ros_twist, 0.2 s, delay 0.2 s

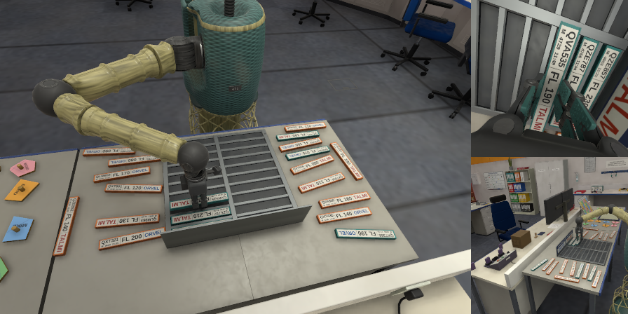R 681 -249 57, 0 0 -100, 100 -3 0, 29. Base. Camera 1127 -272 817, -61 20 -77, 25 97 5

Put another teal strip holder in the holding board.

twist: {linear: {x: -0.002, y: 0.000, z: -0.043}, angular: {x: 0.00, y: 0.00, z: 0.00}}
gripper: {position: 0.020}
cmd_vel: {linear: {x: 0.000, y: 0.000}, angular: {z: 0.00}}
